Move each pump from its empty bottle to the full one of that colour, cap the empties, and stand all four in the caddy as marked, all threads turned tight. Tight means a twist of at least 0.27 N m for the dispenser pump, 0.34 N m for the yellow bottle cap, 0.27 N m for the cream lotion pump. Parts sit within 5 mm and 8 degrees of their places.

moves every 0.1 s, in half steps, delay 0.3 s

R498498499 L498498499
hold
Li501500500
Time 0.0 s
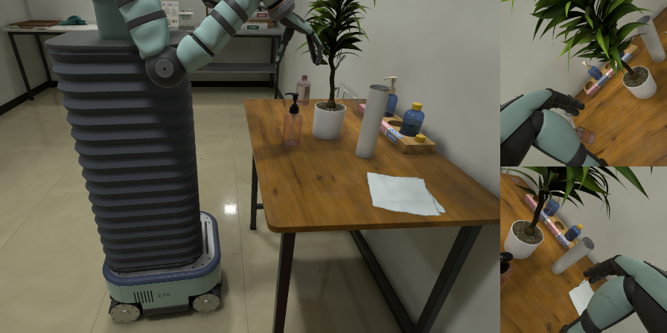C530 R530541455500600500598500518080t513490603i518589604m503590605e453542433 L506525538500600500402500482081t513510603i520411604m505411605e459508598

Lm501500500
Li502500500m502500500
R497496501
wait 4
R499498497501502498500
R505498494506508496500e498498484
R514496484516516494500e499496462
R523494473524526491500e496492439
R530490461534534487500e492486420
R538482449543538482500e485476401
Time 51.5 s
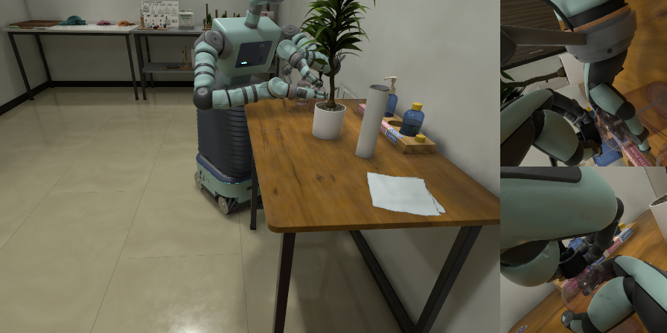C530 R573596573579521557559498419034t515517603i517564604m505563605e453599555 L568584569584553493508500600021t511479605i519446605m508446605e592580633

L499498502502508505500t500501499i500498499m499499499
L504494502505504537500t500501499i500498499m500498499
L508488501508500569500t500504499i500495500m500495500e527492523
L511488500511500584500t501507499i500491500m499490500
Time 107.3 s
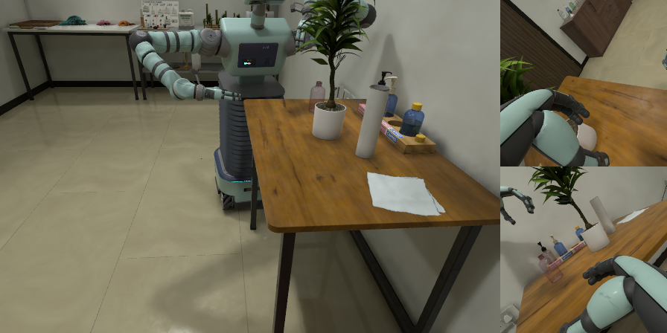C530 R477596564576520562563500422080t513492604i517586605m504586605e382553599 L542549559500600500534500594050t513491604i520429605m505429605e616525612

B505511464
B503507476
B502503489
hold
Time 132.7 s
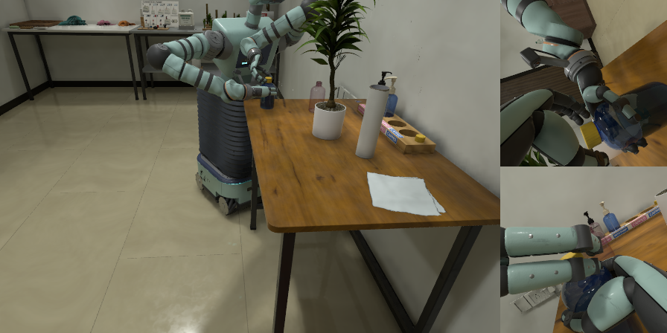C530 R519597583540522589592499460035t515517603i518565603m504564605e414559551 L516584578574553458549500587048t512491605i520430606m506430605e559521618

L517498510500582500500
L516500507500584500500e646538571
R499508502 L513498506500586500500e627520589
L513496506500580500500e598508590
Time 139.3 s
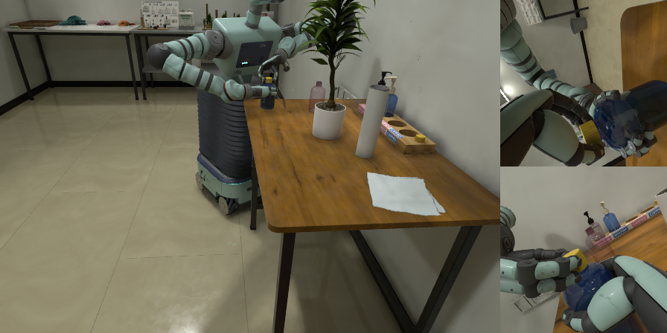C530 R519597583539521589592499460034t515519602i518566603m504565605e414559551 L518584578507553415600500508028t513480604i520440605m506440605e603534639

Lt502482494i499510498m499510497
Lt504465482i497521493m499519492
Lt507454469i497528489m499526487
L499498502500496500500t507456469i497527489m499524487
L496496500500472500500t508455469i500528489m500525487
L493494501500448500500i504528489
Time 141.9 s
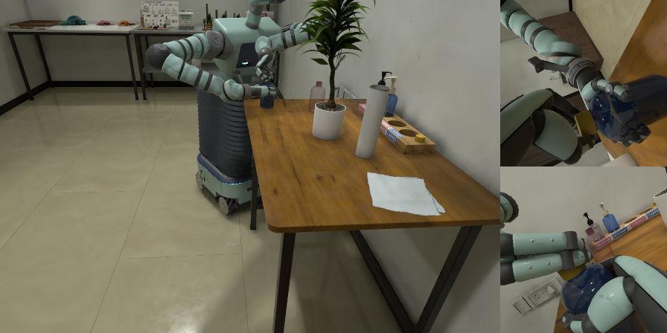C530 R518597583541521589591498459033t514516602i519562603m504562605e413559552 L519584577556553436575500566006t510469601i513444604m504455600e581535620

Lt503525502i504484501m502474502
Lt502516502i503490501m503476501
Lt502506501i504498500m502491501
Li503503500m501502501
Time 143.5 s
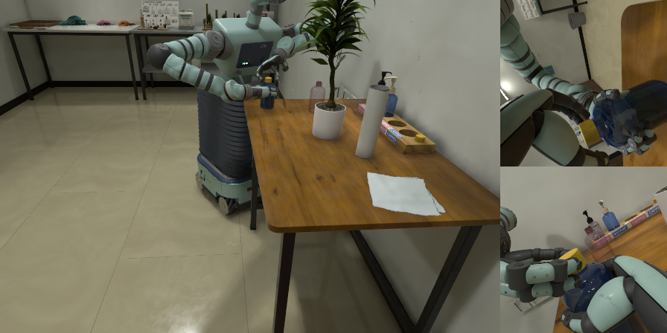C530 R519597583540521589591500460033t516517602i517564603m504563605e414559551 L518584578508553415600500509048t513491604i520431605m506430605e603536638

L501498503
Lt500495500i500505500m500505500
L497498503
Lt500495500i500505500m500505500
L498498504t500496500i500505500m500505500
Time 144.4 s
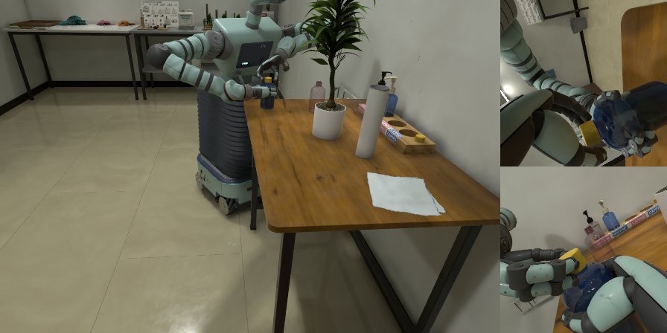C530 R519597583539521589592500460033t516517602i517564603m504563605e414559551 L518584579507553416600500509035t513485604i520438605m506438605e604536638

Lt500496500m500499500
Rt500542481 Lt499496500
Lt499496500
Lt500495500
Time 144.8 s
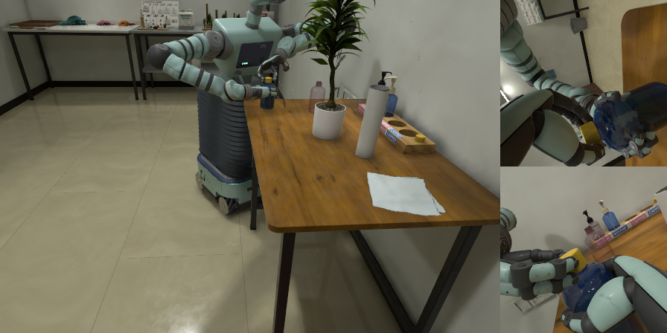C530 R519597583539521590592500460033t516517602i517564603m504563605e414559551 L518584579507553416600500508028t513480605i520441606m505440605e603536638

Lt502482494i499512497m499510497
Lt504465482i497522493m499519492
Lt507454469i496529488m499526487
hold
L498498499500486500500i496529487m500526487
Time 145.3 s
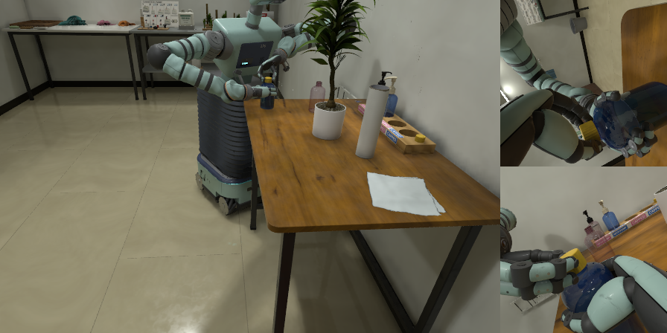C530 R519597583539521589592500460033t516517602i517564603m504563605e414559551 L518584579507553416600500509022t513475604i520441605m505441605e604536638

L495498498500460500500t507456469
L493500497500442500500m501525487
L493500497498436499500
L495500496498434499500t508454467i496526489e407496432
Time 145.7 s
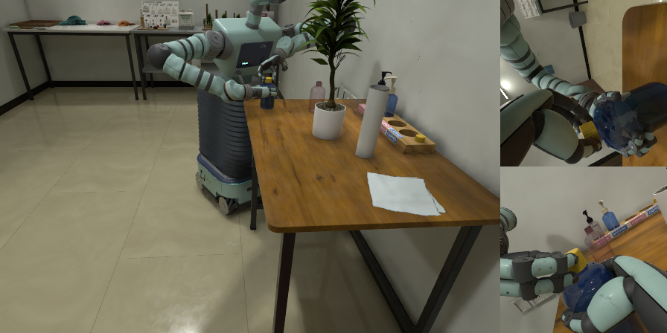C530 R519597582539521590592500460033t516517602i517564603m504563605e414559551 L517584579519554418597500522020t513475604i521442605m503442605e600537634

Rt499542481i500473493 L496500494499434497500i495524490m499522489
L499498493500432496500e395478451
L501498494499432497500
L502502495500446496500t511452467i494522492m495521491
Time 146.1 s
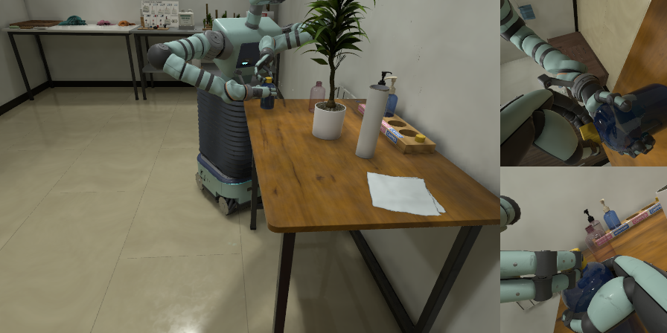C530 R519597583538521590592501461033t515518602i518564603m504562605e415559551 L516584578553554435577501564020t509477604i520445604m507443603e581537620

L505502498502472496500t511451465i493521492
hold
hold
hold
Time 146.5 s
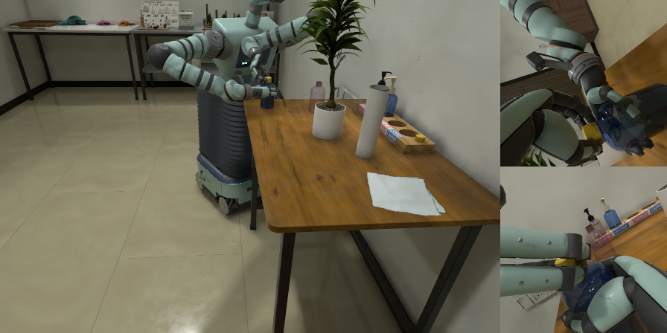C530 R519597583538521590592501461033t514518602i520563603m505563605e415559551 L516583578573554457550502587020t514478605i526447603m507444604e564531615

L511510505504536495500e570542509
L514508508504568495500t505457476i491516495m498516493e623562529
L515508507502550496500t501484496i497506499m499506498e591544527
Lt500501500i502502499m501500500
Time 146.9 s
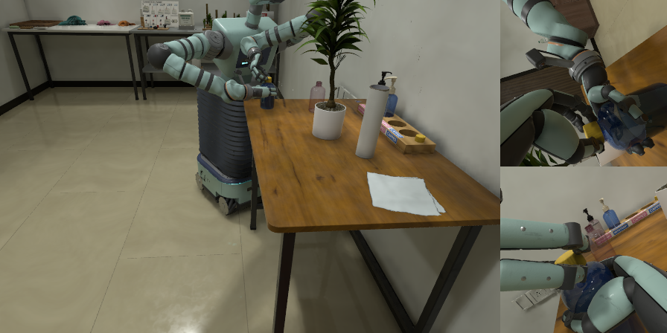C530 R519597583538521590592501461033t514518602i520563603m505563605e415559551 L516583578568553449559502581019t515478605i526447603m506444604e570534616

Lt500503500i503503498m501500499
Lt500503500i502501499m501500499
L505506502503502499500t499502499i502500499m500498499
Lt499506499i501495500m500494500
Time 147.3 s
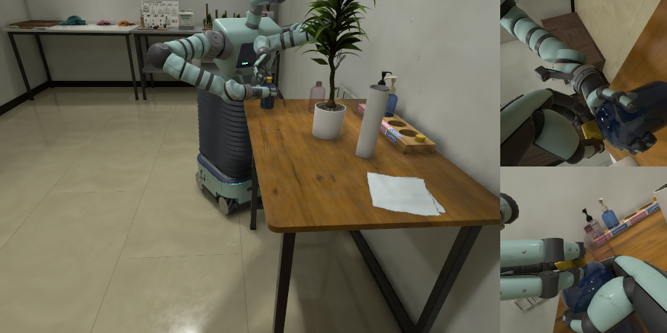C530 R519597583539521590592501460033t515518602i520563603m505563605e415559551 L517583578555552435575501566024t516479605i525443604m506442605e581539619

Rt501542481 L504504502503500499500t498510499i500487501m500488500
Lt498511500i498481502m500488501
Lt499507500i497480501m500493500
Lt499503500i495494500m500499500
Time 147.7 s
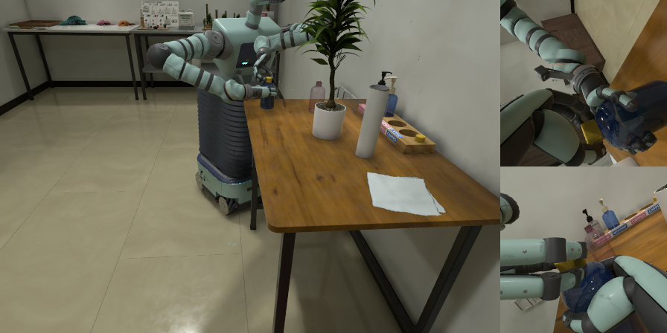C530 R519597583539521590592501460033t515517602i520563603m505563605e415559551 L517584578555553435576501565035t514485604i525440603m506436605e581539619

Lt499500500i497504500
L501498503500506500500i498508500
L505500504500534500500
L508500506502564501500i500502500
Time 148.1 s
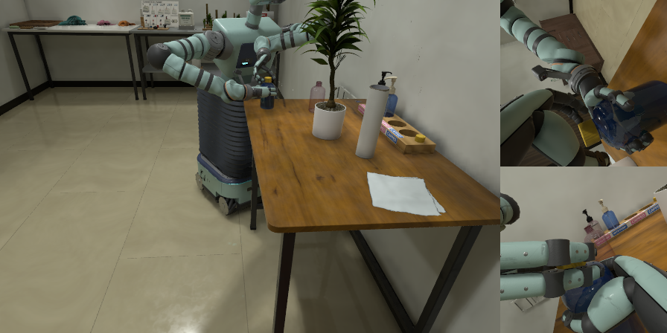C530 R519597583539521590592501460033t515517602i520563603m505563605e414559551 L517584578555553436576500565052t513492604i521425605m506430605e581539619

L513498506500580500500e609504590
L511498505497578501500e589492590
L505496504499550502500e550496555
hold
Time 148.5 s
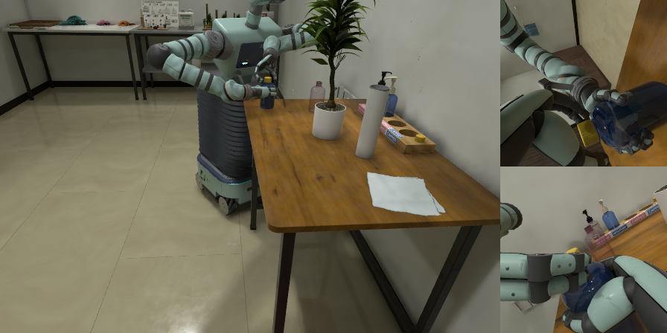C530 R519597583539521589591501460033t515517602i520563603m505562605e414559551 L518585578526553419595499530049t513491604i520430605m506430605e598540631

hold
L500498500500502500500
hold
hold
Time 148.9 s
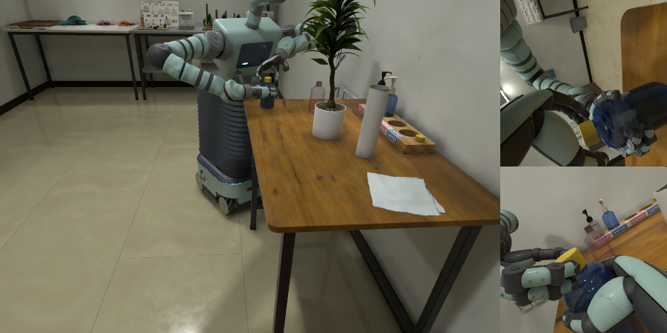C530 R519597583539521590591501460033t515517602i520563603m505563605e414559551 L518584578508553416600500509049t513491604i520430605m506430605e604540638

hold
hold
Rt502542481i497473493 L499498502
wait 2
L497498501t500497500i500503500m499503500
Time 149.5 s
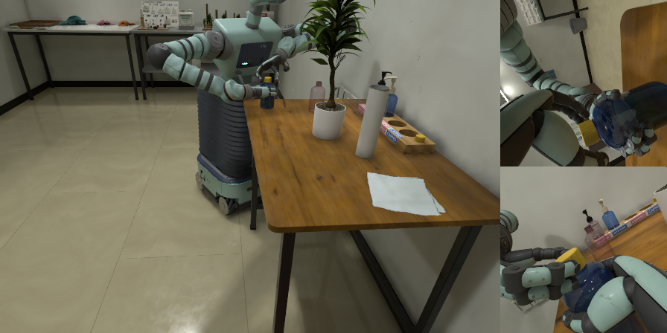C530 R519597583539521590591501460033t515517602i520563603m505563605e414559551 L518584578507553415600500508049t513491604i520430605m506430605e604540638

Lt500495500i500505500m499505500
L497498501t500495500i500505500m500505500
Lt500495500i500505500m500505500
Lt500496500i500505500m500505500
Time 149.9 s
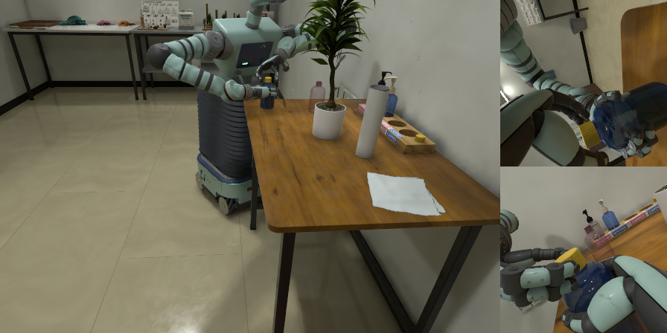C530 R519597583539521590592501460033t515517602i519563603m505563605e414559551 L517584578507553415600500508044t513489604i520433605m505433605e604540638

Lt500496500m500504500
Lt500497500i500504500m500504500
Lt500496500i500504500m500504500
Lm500504500
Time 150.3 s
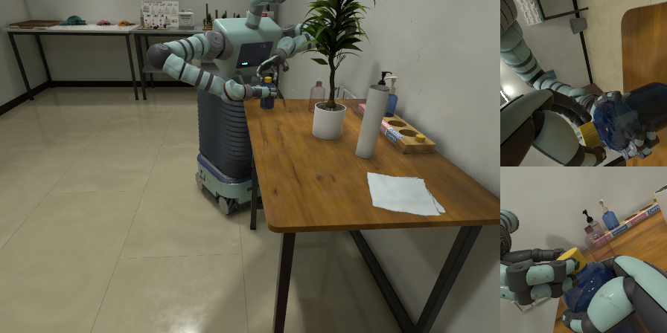C530 R519597583539521590592501460033t515517602i519563603m505563605e414559551 L517584578507553415600500508032t513483604i520439605m505439605e604540638

Lt500496500i500503500m500505500
Li500499500m500499500
Lt500501500i500499500m500501500
Lt501481495i499509498m500510496
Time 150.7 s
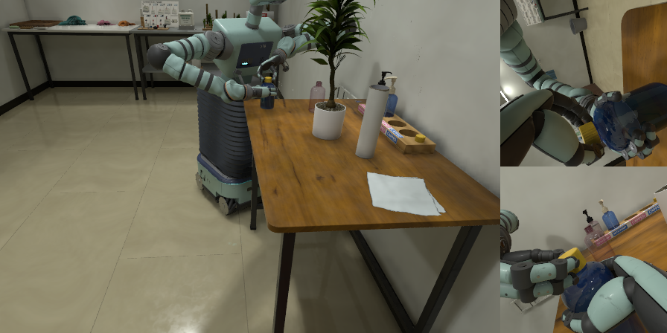C530 R519597583539521590592501460033t515517602i519564603m505563605e414559551 L517584578507553415600500508026t513480604i520442605m505442605e604540638

Lt504463483i497519494m499520491
Lt507454470i497525489m499525486
L499498502500496500500t507455471
L497498501500472500500t508455471i500526489m500526486
L494496499499448502500i503527489
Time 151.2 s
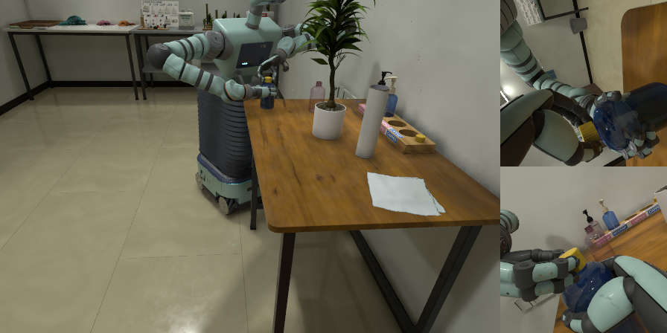C530 R519597583539521590592500460033t515517602i519563603m505562605e414559551 L517585578507553416600500508021t512477604i517443605m504444605e604540638

L490496498499438502500t508456471e429506433
L490496498500436500500e413498430
L492498499498436499500e406496436
L495498498498434499500e402490445
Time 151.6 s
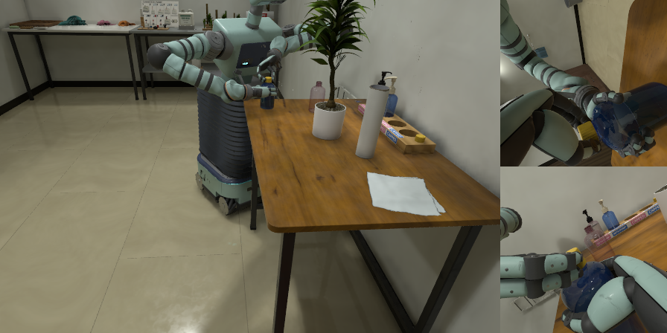C530 R519597583539521590592501460033t515517602i519564603m505563605e414559551 L517585578533554422592500539020t512476604i519443605m503444605e594541628

L495498498498434499500
L495498498498440499500
L496498498498464499500
hold
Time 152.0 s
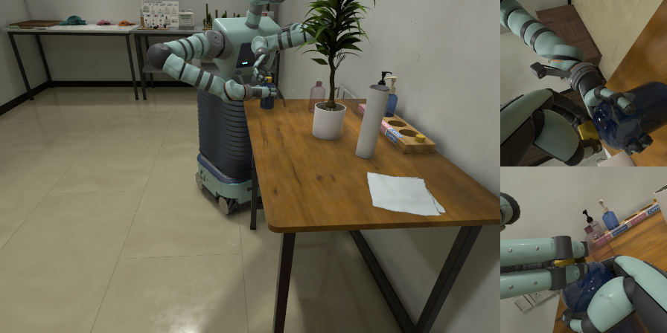C530 R519597583539521590592500460033t515517602i519564603m505562605e414559551 L517584578566553447562500578020t513476604i519443605m504444605e573538616

hold
Lt504463481i498520493m501520491
L501498503500504500500t501486496i499507498m501507497
L501498503500506500500t500501500i500499500m499500500
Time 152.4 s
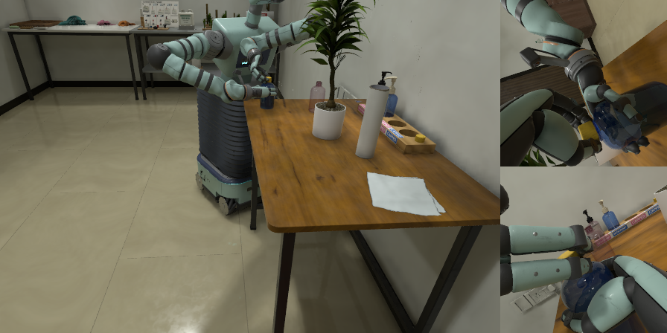C530 R519597583539521590592500460033t515517602i519564603m505562605e414559551 L517584578574553458549500587020t513476604i519443605m504444605e565535614

L501498503505508504500t500501500i500499500m497499500
L504494502521506531500t500501500i500499500m498499500
L507490499537502560500t500501500i500498500m499499500
L511490496544500572500t500506499i500495500m500495499
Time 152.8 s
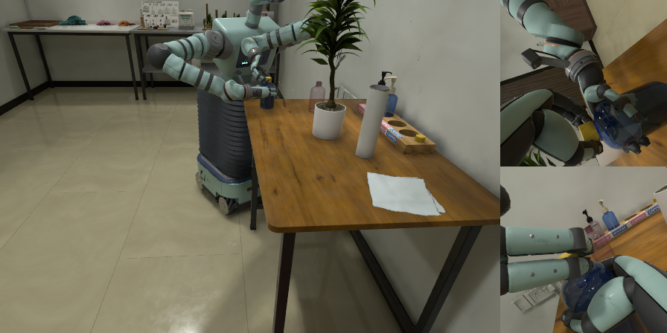C530 R519597583539521589592500460033t515517602i519564603m505562605e414559551 L516584578571555456553500585025t513479604i519441605m504442606e568536615

L511490494545500575500t500508500i500493500m501493499
L511490494545500575500t500506500i500495500m501496500
L511492494543506570500t500502500i501499500m501499500e557586539
L508496497530542542500i501502500m501501500e530584526
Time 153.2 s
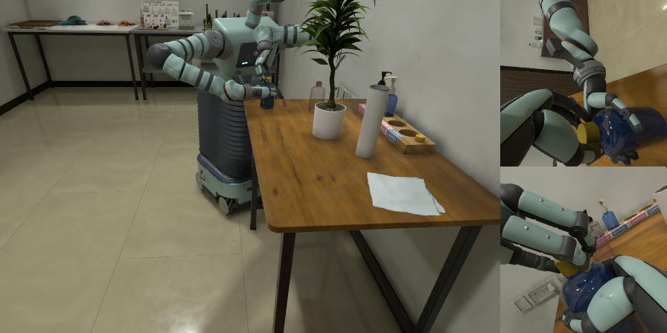C530 R519597583539521589591501460033t516517602i519564603m505562605e414559551 L517584578533592480553499585034t513484604i519436605m504437605e587549621

L504498500511580514500t500499500
L502498501501594503500e485548495
L500498500500596500500
L500498500500598500500
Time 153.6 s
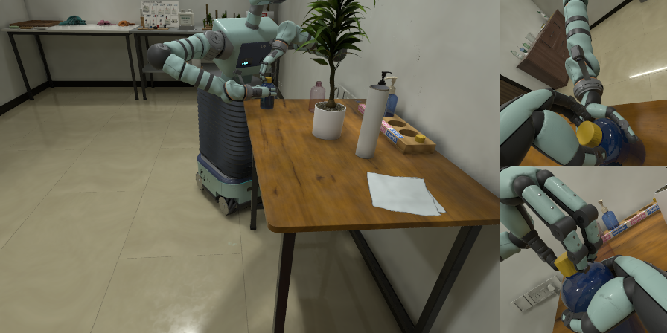C530 R519597583539521589591501460033t516517602i519564603m505562605e414559551 L517583578500600500577499564037t513485604i520435605m505436605e594564627

L500498500500598500500t500498500i500503500m500503500
L501498503498598499500t500493500i500508500m500508500e444488464
L499498502498592499500t500489500i500512500m500512500
L499498502500556500500t500490500i500510500m500507500
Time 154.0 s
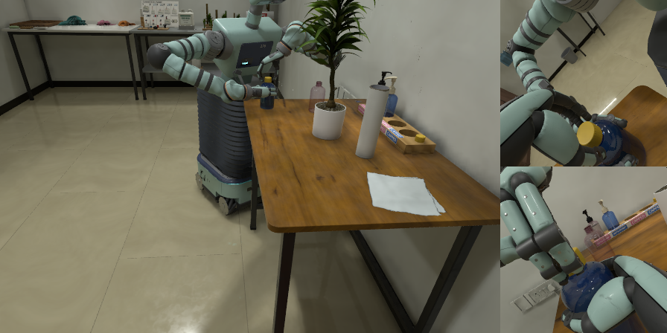C530 R519597583539521590592501460033t516517602i519564603m505562605e414559551 L517583578500600500600500494035t513485604i520437605m505437605e586567622

Lt500500501m500499500
Lt500496499i499502499m500503498
L502498501499494497500t500489497i498503498m500506497
L502498501499458497500m500506498
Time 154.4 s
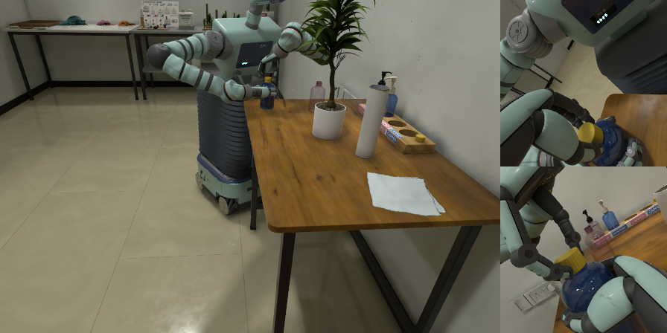C530 R519597583539521590591500460033t516517602i519564603m505562605e414559551 L517583578499600500588501452023t513480605i521445606m505443606e579564617

L501498503500420500500i499505498
L503498503499404502500m500506498
L502498501499400502500t502489497m500507498e550514535
L500498500500400500500t502487497i499506499m500508498
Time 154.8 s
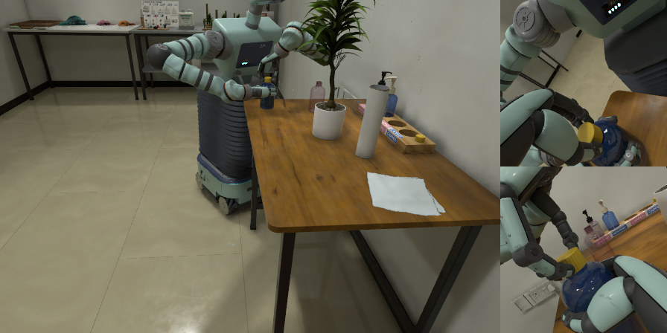C530 R519597583539521590592501460033t516517602i519564603m505562605e414559551 L517583578501600500598499481022t512479604i520445605m505444605e584566620

L502496501500400500500t502487496i499507498m500508497e536480523
L501496503499400502500
L501498503499400502500m499509497e510450502
L501498503498400499500
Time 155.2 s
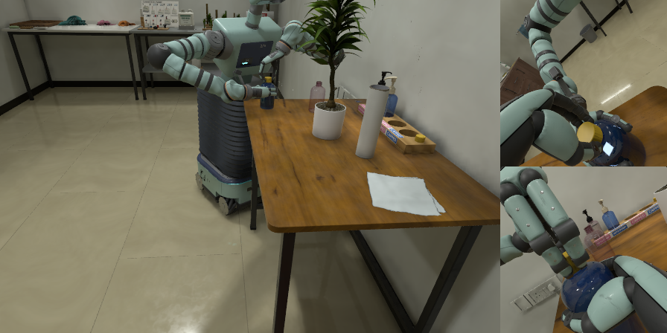C530 R519597583539521590592501460033t516517602i519564603m505562605e414559551 L517583578501600501584499555022t513478604i520444605m506443605e594565626

L501496503498400499500
L501496503499400502500
L501498503500402500500
L502498501501400498500
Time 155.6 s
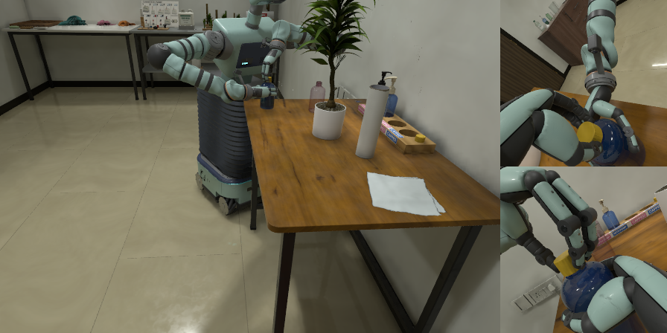C530 R519597583539521590592501460033t516517602i519564603m505562605e414559551 L517583578500600501522499597021t513478604i521445605m505444605e592549625

L501496503499400497500e406402484
L501496503498400499500
L501498503500408500500t501490498i499505499m500505498
L501496503501444498500t500497500i500502500m500502500e434452506
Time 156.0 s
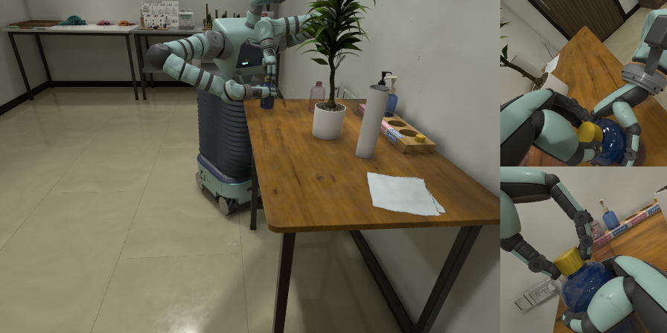C530 R519597583539521590592500460033t516517602i519564603m505562605e414559551 L517583578500600500449500586021t514478604i520445605m505444605e575526621

Lt500501500i500499500m500499500
L503498503500500500500t500501500i500499500m500499500
Lt500501500i500498500m500498500
Lt500502500i500498500m500498500
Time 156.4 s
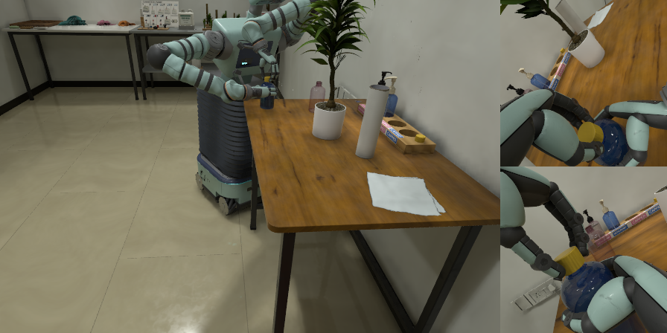C530 R519597583539521590592500460033t515517602i519564603m505562605e415559551 L517583578500600500417500556024t514480604i521444605m505443606e561514622

Lt499505500i500495500m500494500
Li499494500
Lt499503500i499496500
hold
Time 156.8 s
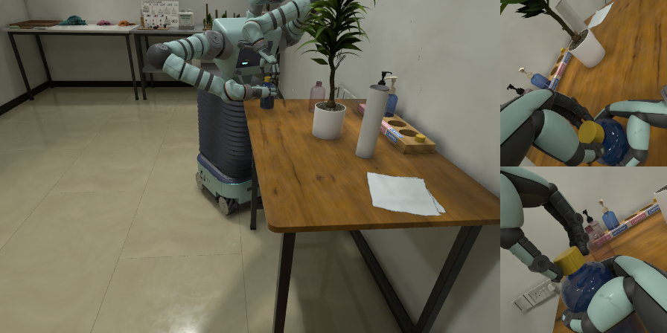C530 R519597583539521589592500460033t516517602i519564603m505562605e414559551 L517583578500600500418500557029t514482604i521441605m505440605e561515622

L500498500498506499500
L500498500498518499500
L501498503500552500500
L501498503502588501500
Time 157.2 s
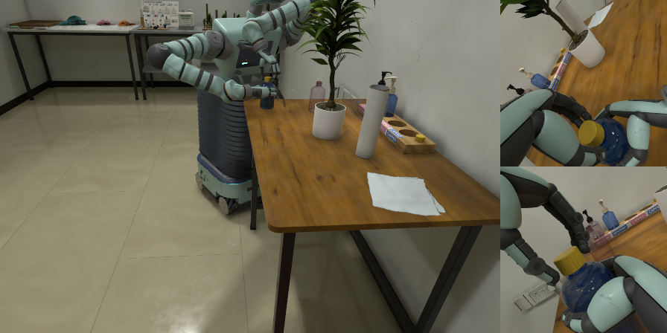C530 R519597583539521590592500460033t516517602i519564603m505562605e414559551 L517583578500600500419500559036t513485604i520437605m505437605e561515622

L502498501502602501500e611606501
L502498501499604502500
L501500503499604502500
L502500501499606502500
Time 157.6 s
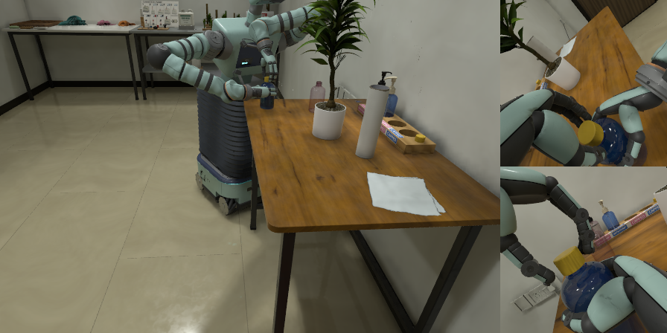C530 R519597583539521589591501460033t516517602i519564603m505562605e414559551 L517583578501600501464499593036t513485604i520437605m505437605e579528622

L502498501499606502500
L502498501499604502500e527594519
L500498500499606502500
L500498500500606500500
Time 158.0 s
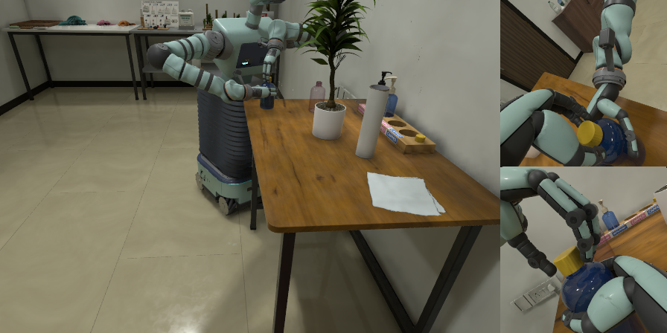C530 R519597583539521589591501460033t516517602i519564603m505562605e414559551 L517583578501600500543499590036t513485604i520437605m505437605e595552626

L500498500500604500500e469540482
L500498500502604501500
L501498503502606501500
L499498502500598500500
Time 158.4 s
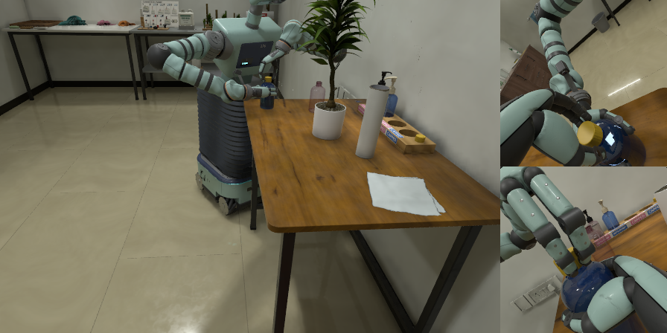C530 R519597583539521589591501460033t516517602i519564603m505562605e414559551 L517583578501600500595499531036t513485604i520437605m505437605e592565625

L499498502500560500500e455504473
L499498502500520500500e471524487
L501498503498520499500t500495500i500504500m500505500e474516490
L501498503499558497500t500489500i500510500m500510500
